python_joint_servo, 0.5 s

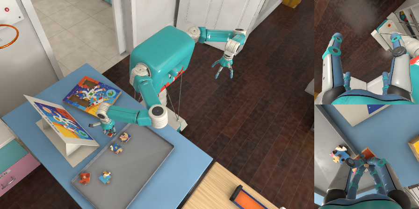R joints 95 42 110 133 -93 -82 98, 85 -568 87, -1 0 -100, -28 96 0, 7, tips 0 -10 123, 10 0 123, 0 10 123, -10 0 123. L joints 81 59 -43 122 -75 110 -7, 368 205 211, 0 0 -100, 0 -100 0, 126, tips 0 73 123, 73 0 123, 0 -73 123, -73 0 123. Torso joints 328. Base. Camera 677 -901 1277, -35 46 -82, 76 65 5
right.servo_j([1.656, 0.740, 1.919, 2.321, -1.616, -1.425, 1.713])
right.gripper.move(0.007)
right.move_thumb(0.000, -0.010, 0.123)
right.move_index(0.010, 0.000, 0.123)
right.move_middle(0.000, 0.010, 0.123)
right.move_ring(-0.010, 0.000, 0.123)
left.servo_j([1.411, 1.025, -0.750, 2.127, -1.307, 1.926, -0.123])
left.gripper.move(0.126)
left.move_thumb(0.000, 0.073, 0.123)
left.move_index(0.073, 0.000, 0.123)
left.move_middle(0.000, -0.073, 0.123)
left.move_ring(-0.073, 0.000, 0.123)
torso.move(0.328)
base.move(0.000, 0.000, 0.000)

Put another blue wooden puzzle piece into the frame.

right.servo_j([1.522, 1.206, 1.925, 2.432, -1.623, -1.401, 1.655])
right.gripper.move(0.000)
right.move_thumb(0.000, -0.002, 0.119)
right.move_index(-0.001, 0.000, 0.117)
right.move_middle(0.000, -0.003, 0.116)
right.move_ring(0.001, 0.000, 0.116)
left.servo_j([1.410, 1.026, -0.750, 2.128, -1.307, 1.926, -0.123])
